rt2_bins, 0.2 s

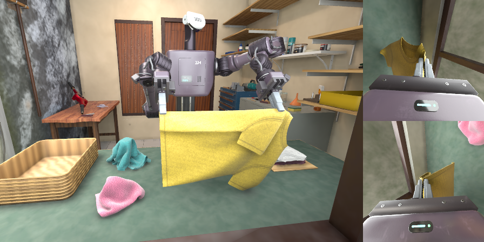R 687 -202 327, 71 0 -71, -71 1 -71, 3. L 693 189 326, 70 -1 -71, 71 -1 70, 4. Base. Camera 1250 -227 453, -95 14 -27, 15 99 0

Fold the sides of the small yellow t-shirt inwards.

0 136 128 146 128 118 128 254 135 128 146 129 117 128 253 128 128 128
